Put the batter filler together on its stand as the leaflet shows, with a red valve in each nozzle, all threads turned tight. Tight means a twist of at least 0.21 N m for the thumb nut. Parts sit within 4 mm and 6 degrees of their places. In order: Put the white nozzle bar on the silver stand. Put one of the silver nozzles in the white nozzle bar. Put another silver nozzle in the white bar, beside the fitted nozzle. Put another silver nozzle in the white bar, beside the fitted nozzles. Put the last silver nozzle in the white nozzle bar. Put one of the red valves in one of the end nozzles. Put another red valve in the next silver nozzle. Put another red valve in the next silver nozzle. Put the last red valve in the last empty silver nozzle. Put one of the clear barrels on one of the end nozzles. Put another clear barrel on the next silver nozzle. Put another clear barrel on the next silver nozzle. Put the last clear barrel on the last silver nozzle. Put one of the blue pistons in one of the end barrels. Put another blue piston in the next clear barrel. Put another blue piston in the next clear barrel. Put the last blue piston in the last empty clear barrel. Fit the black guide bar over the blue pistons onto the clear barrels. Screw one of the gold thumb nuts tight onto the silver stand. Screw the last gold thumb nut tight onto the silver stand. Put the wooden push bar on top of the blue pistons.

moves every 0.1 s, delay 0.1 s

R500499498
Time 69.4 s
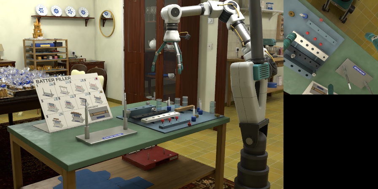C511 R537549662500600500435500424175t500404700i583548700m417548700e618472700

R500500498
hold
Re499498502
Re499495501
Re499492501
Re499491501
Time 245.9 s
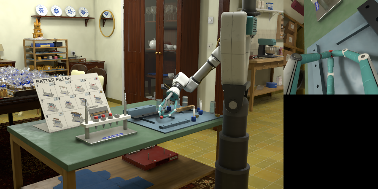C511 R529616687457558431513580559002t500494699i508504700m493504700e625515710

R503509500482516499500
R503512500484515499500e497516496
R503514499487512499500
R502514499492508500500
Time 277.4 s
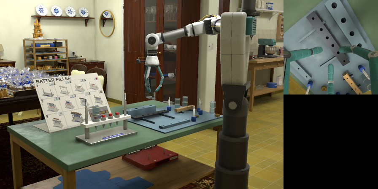C511 R516585718499600500542500591046t500471699i525514699m475515700e603490712

R552509555
R552509555
R552509555
R552509556
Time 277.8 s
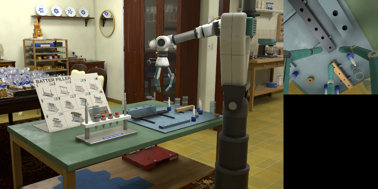C511 R532588736499600500542500591046t500471699i525514699m475515700e616492713

R552509556
R550511554e515507499
R546516549501500499500e508506499
R536521538
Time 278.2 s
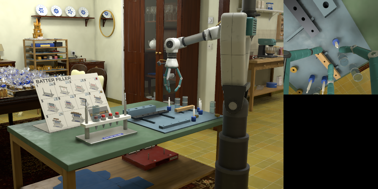C511 R548592754499600500542500591046t500471699i525514699m475515700e624495712

R523525523
R511522510
hold
hold
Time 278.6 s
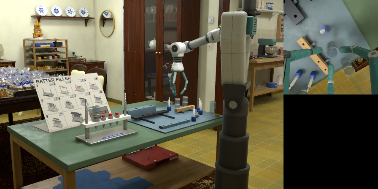C511 R557599764500600500542500591046t500471699i525514699m475515700e625497712

hold
hold
R500499498
hold
R501502498
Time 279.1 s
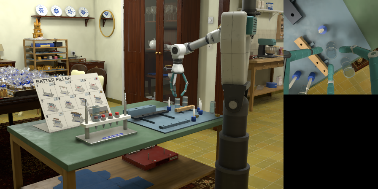C511 R557601765500600501542499591046t500471699i525514699m475515700e624497712

R503508499
R504513500
R504517500
R502518499
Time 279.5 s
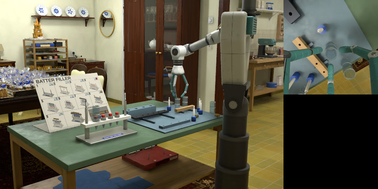C511 R558604765500600500542499591046t500471699i525514699m475515700e624498712

R501518499
R501515498
hold
hold
